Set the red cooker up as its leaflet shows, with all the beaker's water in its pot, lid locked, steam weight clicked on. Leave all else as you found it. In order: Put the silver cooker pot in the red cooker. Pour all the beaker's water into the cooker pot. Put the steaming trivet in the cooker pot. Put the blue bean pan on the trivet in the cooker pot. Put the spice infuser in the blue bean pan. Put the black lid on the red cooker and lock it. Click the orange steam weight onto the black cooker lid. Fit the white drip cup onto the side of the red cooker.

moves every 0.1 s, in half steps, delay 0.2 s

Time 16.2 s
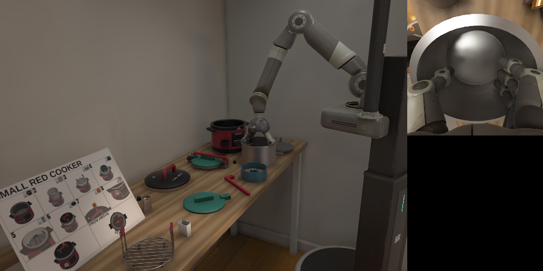C516 R568633630500600500424500565099t500440677i530558679m500563678r470559679e611477613

Rt500489498i500510498r500509499
Rt500487498i500511498r500510499
Rt500487497i500512498r500510498
Rt500485497i500513497r500511498
Rt500485497i500514497r500512498
Rt500483496i500515497r500513498
Rt500483496i500516497r500514497
Rt500482495i500517496r500514497
R500496500t500480495i500518496r500515497
R500478500t500479494i500519495r500516496
R500458502t500477494i500520495r500517496
R504434508t500476494i500521495r500518496
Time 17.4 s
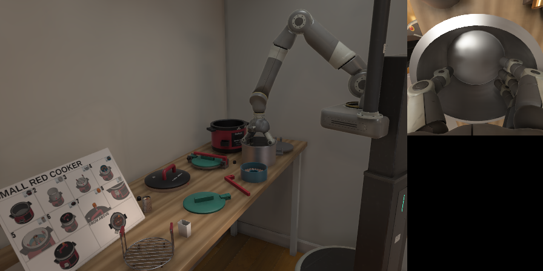C516 R568633630500600500424500565102t500439677i530560679m500564678r470560679e611477613

R509420514t500475493i500522494
R513412525500502500500t500474492r500520495
R516410533500504500500t500473492i500523494
R514410539500506500500t500471491i500525493r500521494
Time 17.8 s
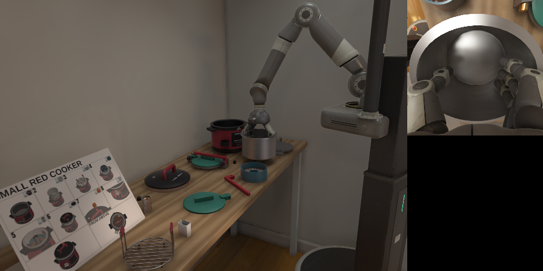C516 R569621632500600500424500565103t500438677i530560679m500564678r470560679e620469611

R510412544500508500500t500470491i500526493r500522494
R503414550500512500500t500469490i500527492r500523494
R495418554500514498500t500468490r500524494
R487428559500518498500t500467489i500529491r500525493
